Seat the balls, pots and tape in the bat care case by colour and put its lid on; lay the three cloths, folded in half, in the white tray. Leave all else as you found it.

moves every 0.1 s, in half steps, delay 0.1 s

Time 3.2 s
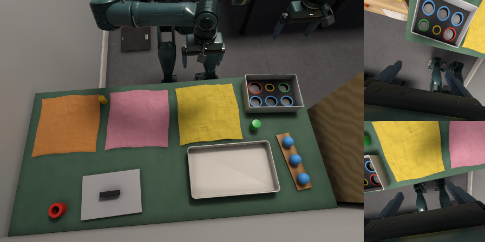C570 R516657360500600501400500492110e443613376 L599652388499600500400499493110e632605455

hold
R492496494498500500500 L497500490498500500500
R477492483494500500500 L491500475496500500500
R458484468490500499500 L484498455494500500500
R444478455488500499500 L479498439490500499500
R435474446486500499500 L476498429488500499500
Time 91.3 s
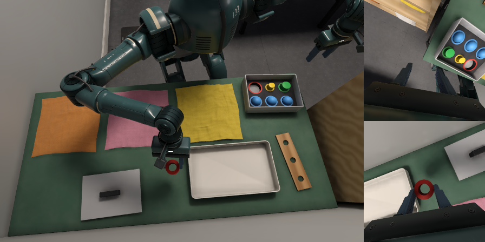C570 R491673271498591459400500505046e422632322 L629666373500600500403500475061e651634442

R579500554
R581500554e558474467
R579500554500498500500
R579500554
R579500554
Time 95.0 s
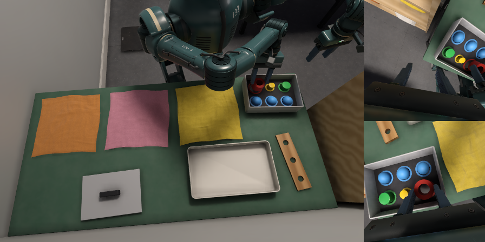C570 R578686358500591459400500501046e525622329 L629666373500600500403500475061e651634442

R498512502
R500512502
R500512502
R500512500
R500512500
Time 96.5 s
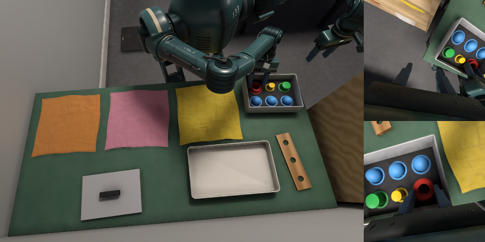C570 R578695358500591459400500501046e527626329 L629666373500600500403500475061e651634442

hold
hold
hold
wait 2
R500500500500500500510
R500500500500502500506
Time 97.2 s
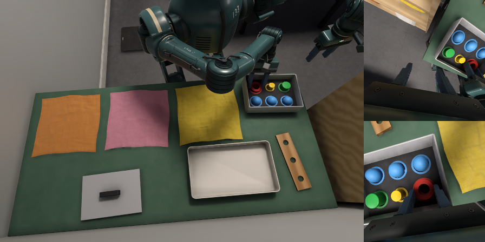C570 R578695358500591459400500501046e527626329 L629666373500600500403500475061e651634442

hold
hold
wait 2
R500480500
R500458500
R498432500
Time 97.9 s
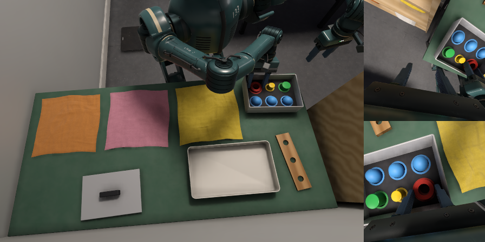C570 R578695358499591459400500501052e527625329 L629666373500600500403500475061e651634442

R494418496500500500495
R485426481500502500500e470456490
R474446465502506500495e457452484
R459470444506512498495e438464467
R448486431508516498500
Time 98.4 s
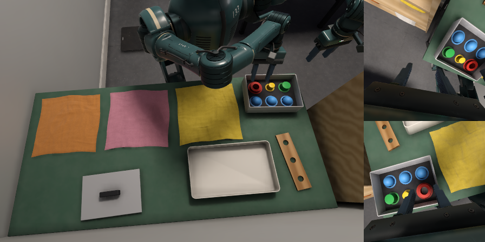C570 R576678356499592460400500502046e520615327 L629666373500600500403500475061e651634442

R442496425508516498500
R442498423508516498500
R442498423508516498500
R442498423508516498500
R442498425506516498497
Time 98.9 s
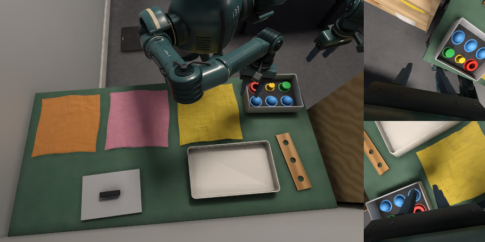C570 R561674335496594468402501517042e499614314 L629666373500600500403500475061e651634442

R442498423506516500500
R442498423508516500500
R442498423508518498500
R442496423506518498500
R442496423506516498500e428510496
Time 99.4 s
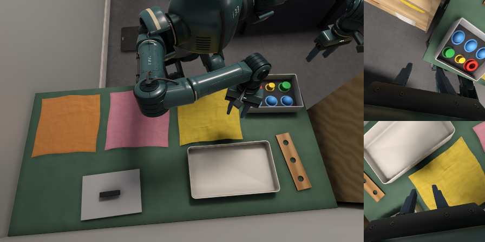C570 R545674315493597475405501532039e477618307 L629666373500600500403500475061e651634442

R440498427508516498500e430508500
R436500430506518496500
R429500438506522496500
R425502444506524496500
R421502448504526494500
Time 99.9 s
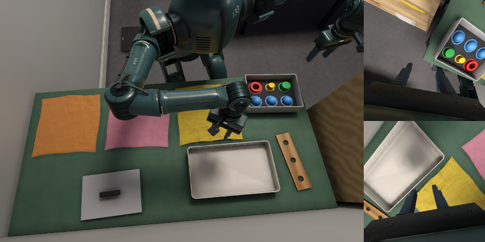C570 R529674296492598483412501547039e458622308 L629666373500600500403500475061e651634442

R419504450504526494500
R419502450504526494500
R419504450504526496500
R421502450504526496500
R419502450506526494500e451510523
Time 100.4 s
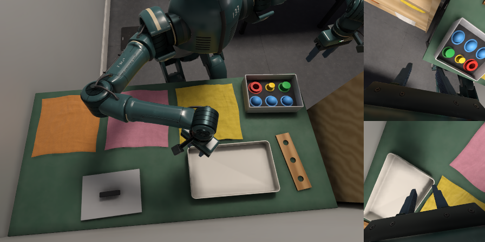C570 R507675283493599489425502567039e440627312 L629666373500600500403500475061e651634442

R419502450506526494500e453508525
R421504450504526494500
R421504450504526494500
R421504450504524496500
R417502447504526496500
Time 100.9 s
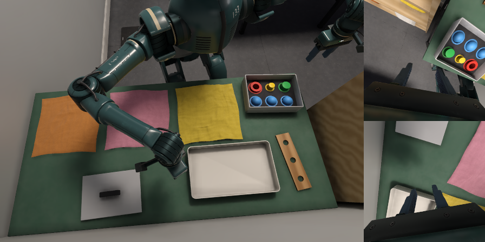C570 R486675270497600496443502582039e429631318 L629666373500600500403500475061e651634442

R419502450504526494500
R416504455504524494500
R412506461502522498500
R410506469502522500500
R407506473500520500500
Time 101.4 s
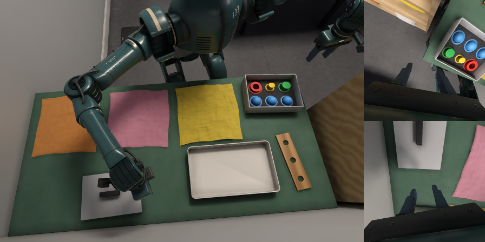C570 R464676257500600500463500593039e424633321 L629666373500600500403500475061e651634442

R405506475500520500500
R405508475498520500500e487500509
R407512475498520500500e492498508
R411518477500518500500
R441528485500512502500
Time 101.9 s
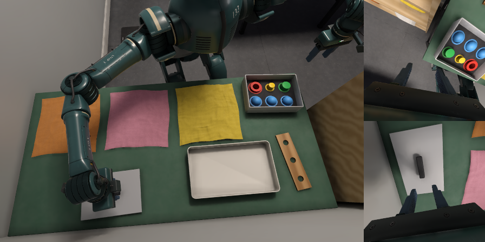C570 R439678251501600500481500598039e420634323 L629666373500600500403500475061e651634442

R470536492500506502500
R488536497
R496532498
R500518500
R502506500
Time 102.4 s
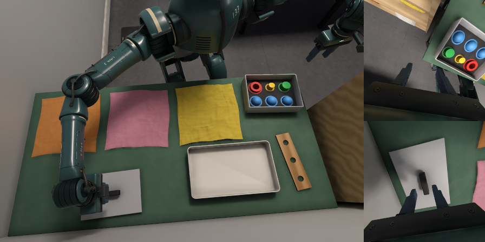C570 R430686249500600500487500599039e420637323 L629666373500600500403500475061e651634442

hold
hold
R500500500
R500502500500500500495
R500512500
R500522500500500500496
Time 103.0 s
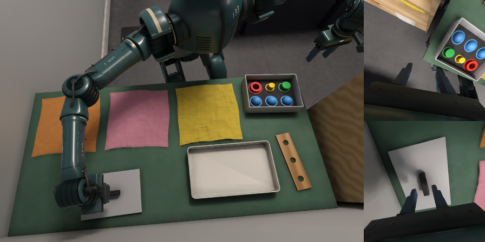C570 R430687249500600500487500599034e420637323 L629666373500600500403500475061e651634442

R500526500
R500526500
R500526500
R500526500
R500526500500502500500
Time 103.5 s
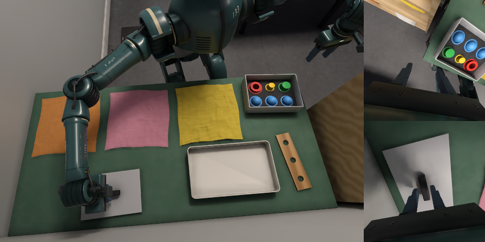C570 R430694249500600500487500599030e420639323 L629666373500600500403500475061e651634442

R500524500
R500516500
R500506500
hold
hold
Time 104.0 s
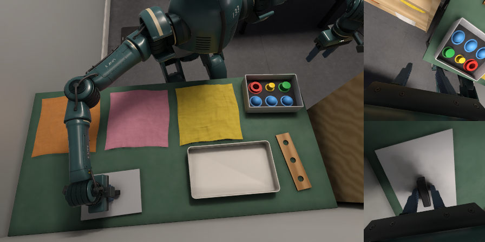C570 R430699249500600500488500599030e420640323 L629666373500600500403500475061e651634442

hold
R500500500500500500492
hold
R500500500500500500492
R500500500500500500492
hold
R500500500500500500492
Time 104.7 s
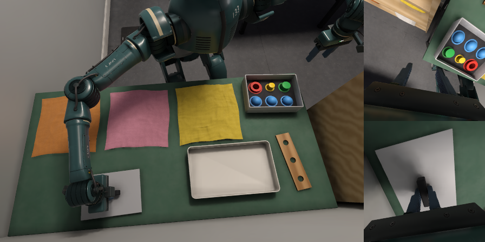C570 R430698249500600500488500599018e420640323 L629666373500600500403500475061e651634442

hold
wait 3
R500480502
R502458504
R504432508
R505418510
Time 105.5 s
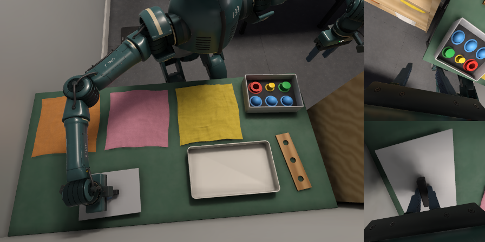C570 R430695249500600500488500599017e419639324 L629666373500600500403500475061e651634442

R515420515
R531436518
R553458521
R569478522
R583490524e504488498
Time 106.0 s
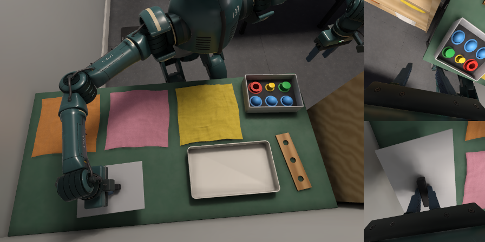C570 R439677253500600500488500599017e419635325 L629666373500600500403500475061e651634442

R589496525
R591496527
R591498527
R591498525
R591498525
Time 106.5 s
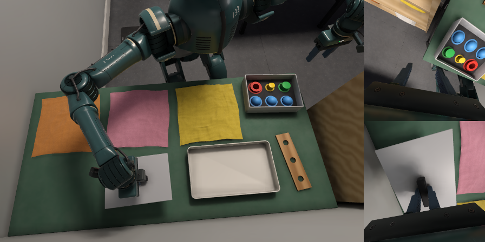C570 R462676260500600500488500599017e421633323 L629666373500600500403500475061e651634442

R591500527
R591498527
R591498525
R591498527e539486476
R586498533e539484478
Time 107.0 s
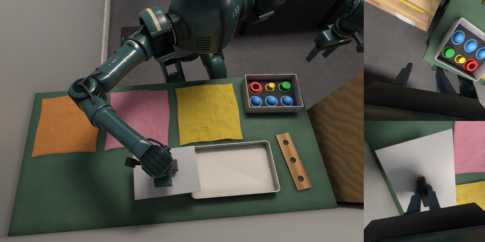C570 R483676266500600500488500599017e429632317 L629666373501600500403500475061e651634442

R584498539e539486480
R578498546e537490482
R577498554500502500500e535490484
R573498558e535488486
R571500560500502500500
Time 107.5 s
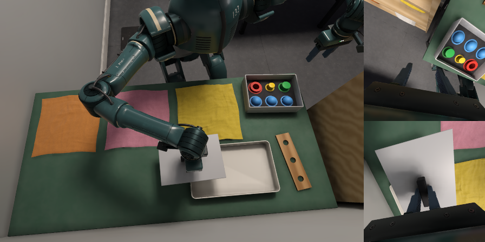C570 R505676277500600500488500599017e439628312 L629666373500600500403500475061e651634442

R571500560500504500500
R573498560
R573500560
R573500560500502500500
R573500560
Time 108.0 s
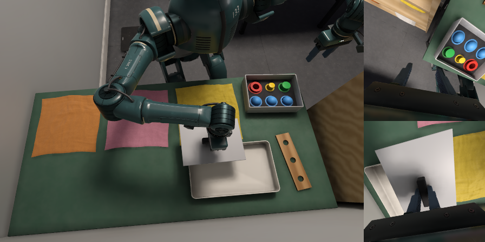C570 R526676294500600500491500600017e450626308 L629666373500600500403500475061e651634442

R573498560500504498500e565484491
R571498560e564482495
R571498560e570484498
R573500560502502500500e576488500
R573498558
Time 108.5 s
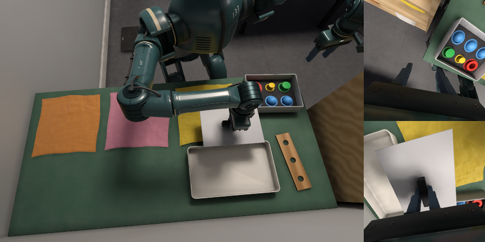C570 R543676308500600499493501600017e467622306 L629666373501600500403500475061e651634442

R571498558500502500500
R571500560500502500500
R573500560500504500500
R573500558
R573498560500502498500
